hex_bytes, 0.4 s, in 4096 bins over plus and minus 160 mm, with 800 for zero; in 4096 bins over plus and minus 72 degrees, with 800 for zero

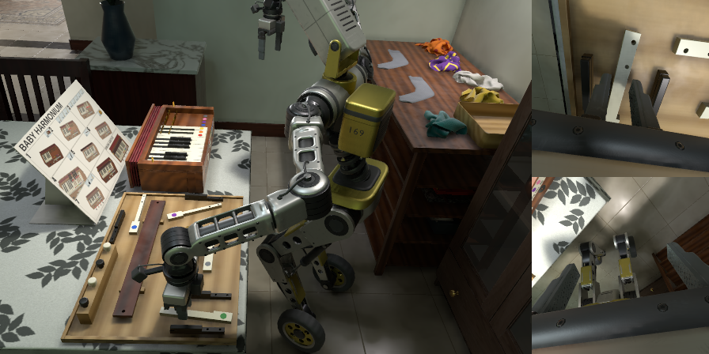R 43 490 1413, 0 100 0, 50 0 87, 110. L -142 788 527, 0 100 0, 10 0 100, 24. Base. Camera 824, 3 60 80, 100 -6 0

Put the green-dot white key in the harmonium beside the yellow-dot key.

8008008008008008000008047FF85F800800800FF6800800800
